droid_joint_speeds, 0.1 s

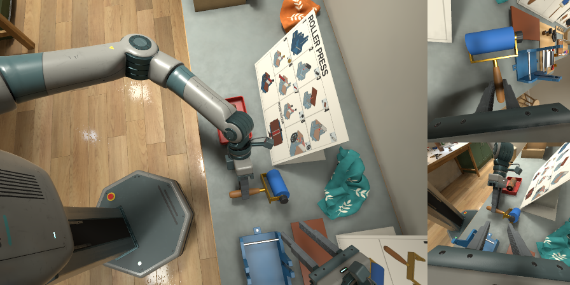R joints 83 61 -101 82 -43 70 102, 589 -333 184, -13 70 -70, 98 -4 -21, 50. L joints 62 10 -85 80 91 -57 40, 541 -173 52, -21 -59 -78, -26 -74 62, 23. Torso joints 789. Base. Camera 458 -200 890, 9 26 -96, 87 -49 -5

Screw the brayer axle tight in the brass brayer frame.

[-0.01, 0.00, 0.00, -0.01, 0.00, 0.00, -0.01, 0.61, 0.30, -0.30, -0.43, 0.02, -0.45, -0.18, 0.66, 1.00, 0.005, 0.000, 0.000, 0.00]
